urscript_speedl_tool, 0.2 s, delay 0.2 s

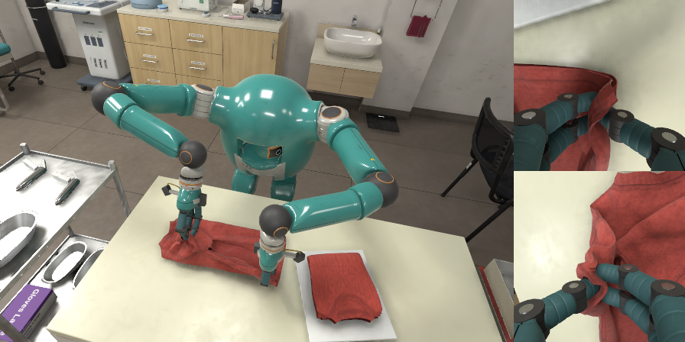R -157 691 532, -9 93 -35, 29 36 89, 0, tips 0 -7 142, 12 5 144, -12 6 144. L 68 748 446, 0 100 2, -24 2 -97, 0, tips 0 5 142, 12 -7 144, -12 -7 145. Base. Camera 1545, 3 64 76, 100 -5 0

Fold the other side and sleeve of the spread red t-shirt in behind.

speedl(in_tool([0.002, 0.028, 0.001, 0.20, -0.05, 0.23]), a=5) # right
rq_move(255) # right
set_thumb([0.000, 0.000, 0.000]) # right
set_index([0.000, 0.000, 0.000]) # right
set_middle([0.000, 0.000, 0.000]) # right
speedl(in_tool([0.001, -0.022, -0.013, -0.45, 0.00, 0.01]), a=5) # left
rq_move(254) # left
set_thumb([0.000, 0.000, 0.000]) # left
set_index([0.000, 0.000, 0.000]) # left
set_middle([0.000, 0.000, 0.000]) # left
set_base([0.000, 0.000, 0.00])
